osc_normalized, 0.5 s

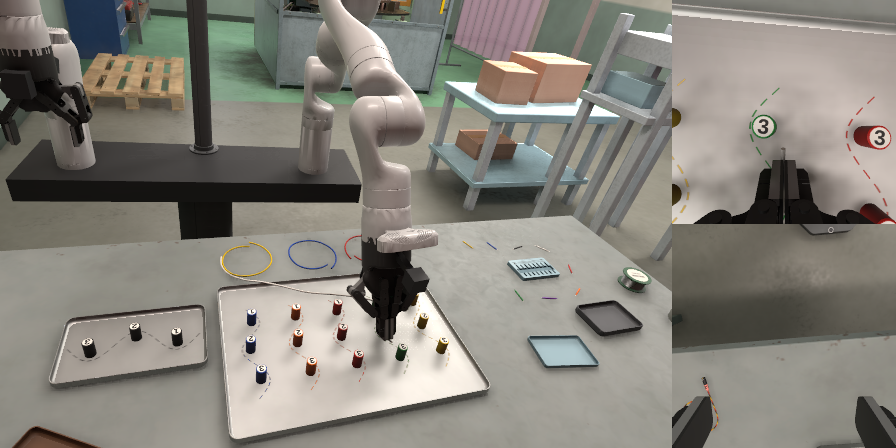R 501 -210 204, 0 0 -100, 0 100 0, 85. L 805 325 43, 36 7 -93, 18 -98 0, 1. Camera 1249 96 529, -81 23 -54, 19 97 12

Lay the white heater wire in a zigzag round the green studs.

[0.000, 0.001, 0.000, 0.000, 0.000, 0.000, -1.00, 0.135, 0.248, -0.002, 0.001, -0.018, -0.028, 1.00]
